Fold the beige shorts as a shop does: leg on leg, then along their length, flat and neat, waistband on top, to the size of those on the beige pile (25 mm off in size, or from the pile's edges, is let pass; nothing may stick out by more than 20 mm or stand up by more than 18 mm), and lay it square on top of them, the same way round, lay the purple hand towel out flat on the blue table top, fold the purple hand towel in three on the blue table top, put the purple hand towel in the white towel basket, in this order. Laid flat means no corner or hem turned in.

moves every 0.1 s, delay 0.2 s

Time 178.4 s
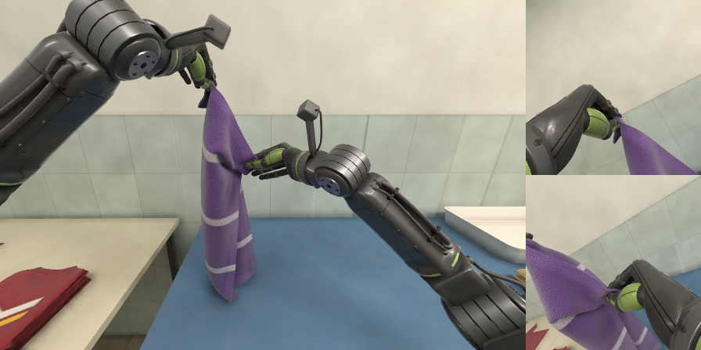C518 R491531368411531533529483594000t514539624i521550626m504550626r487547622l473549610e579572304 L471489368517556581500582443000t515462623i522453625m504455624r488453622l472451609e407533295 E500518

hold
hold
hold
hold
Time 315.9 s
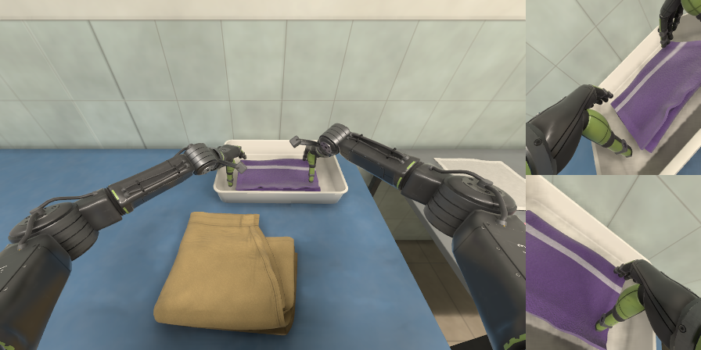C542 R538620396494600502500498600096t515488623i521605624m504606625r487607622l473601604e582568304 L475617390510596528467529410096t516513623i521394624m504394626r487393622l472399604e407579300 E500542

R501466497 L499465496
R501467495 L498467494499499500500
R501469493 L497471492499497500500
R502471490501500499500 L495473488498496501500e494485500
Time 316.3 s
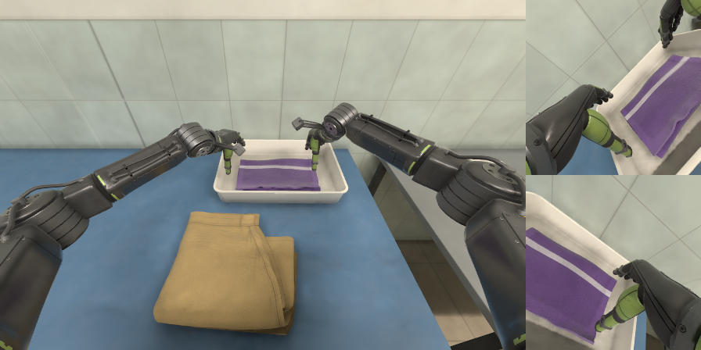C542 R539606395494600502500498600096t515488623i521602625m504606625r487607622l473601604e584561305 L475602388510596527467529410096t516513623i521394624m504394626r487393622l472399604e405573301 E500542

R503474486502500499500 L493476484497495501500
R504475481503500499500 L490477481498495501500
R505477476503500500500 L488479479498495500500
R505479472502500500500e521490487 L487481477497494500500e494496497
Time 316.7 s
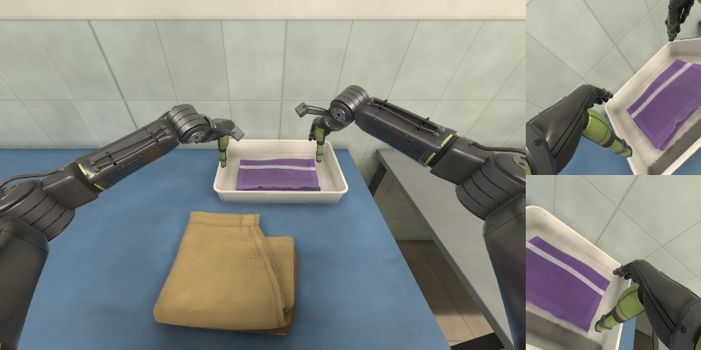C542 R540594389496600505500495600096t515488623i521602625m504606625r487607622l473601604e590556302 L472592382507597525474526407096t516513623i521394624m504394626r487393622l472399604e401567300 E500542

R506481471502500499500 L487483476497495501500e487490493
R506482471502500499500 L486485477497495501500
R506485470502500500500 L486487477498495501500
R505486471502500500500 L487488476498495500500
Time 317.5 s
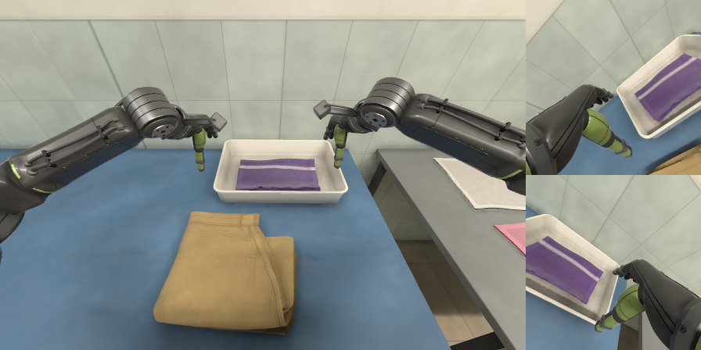C542 R545581365497599513500487599096t515488623i521602625m504606625r487607622l473601604e607551289 L459580362503598520489520403096t516513623i521394624m504394626r487393622l472399604e390561292 E500542

R505491471502500499500 L485492475499496501500
R505493473 L486493477499496501500
R505494476501500499500 L487495480499496500500
R504496479 L489497482499497500500
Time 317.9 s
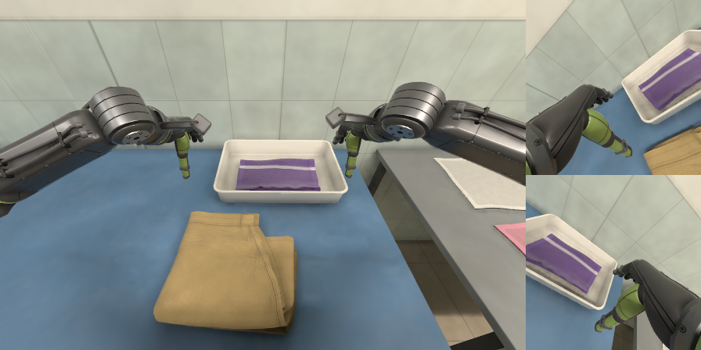C542 R547578353499599516500484599096t515488623i521602625m504606625r487607622l473601604e613550282 L453577352501598519495519402096t516513623i521394624m504394626r487393622l472399604e384559287 E500542

R503497482501500499500 L491498484499498500500
R503498485 L493498488499498500500
R502498488 L494499490e494495493
R502498492 L495499493499499500500
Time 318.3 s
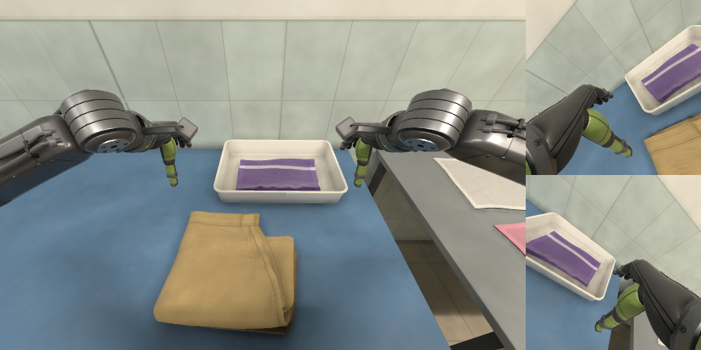C542 R549577346500598518500482598096t515488623i521602625m504606625r487607622l473601604e616550278 L448576346500598518499518402096t516513623i521394624m504394626r487393622l472399604e380559283 E500542

R501499494 L497499495
L499499497
hold
hold
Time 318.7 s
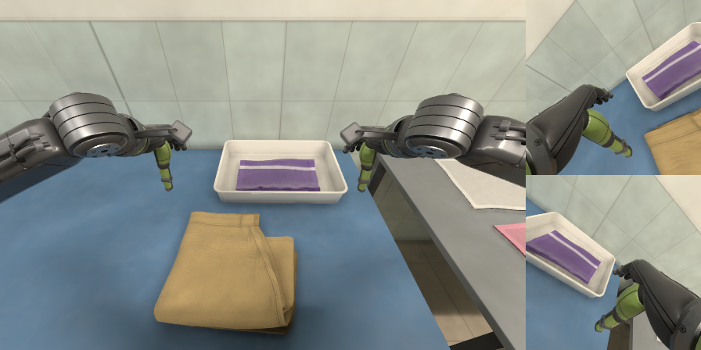C542 R550577343500598517500483598096t515488623i521602625m504606625r487607622l473601604e617550277 L447577344500598517500517402096t516513623i521394624m504394626r487393622l472399604e379558281 E500542

hold
hold
hold
hold
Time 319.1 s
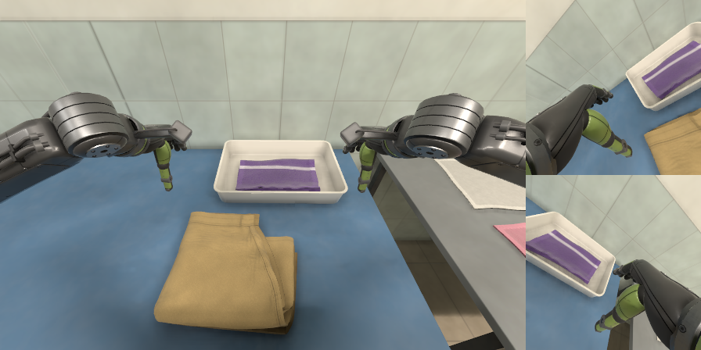C542 R550577343500599517500483599096t515488623i521602625m504606625r487607622l473601604e617550277 L447577344500599517500517401096t516513623i521394624m504394626r487393622l472399604e379558281 E500542

hold
hold
hold
hold
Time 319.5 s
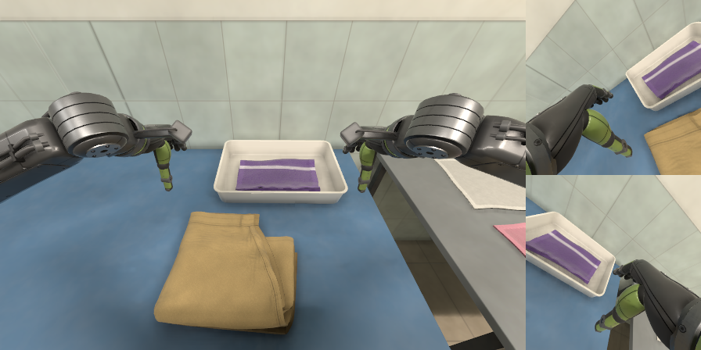C542 R550577343500599517500483599096t515488623i521602625m504606625r487607622l473601604e617550277 L447577344500599517500517401096t516513623i521394624m504394626r487393622l472399604e379558281 E500542

done
